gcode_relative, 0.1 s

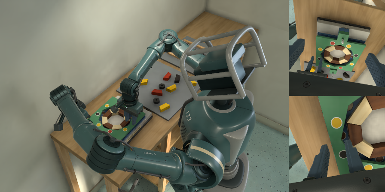R 401 -44 108, -1 1 -100, 98 -21 -1, 29. L 510 157 255, -8 -28 -96, 97 -26 0, 110. Base. Camera 6 758 1139, 27 -66 -70, -93 -38 0

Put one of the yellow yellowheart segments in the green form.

T1 G91 G1 X-3.6 Y-8.0 Z12.3 A0.0 B0.0 C-0.8 S33.5
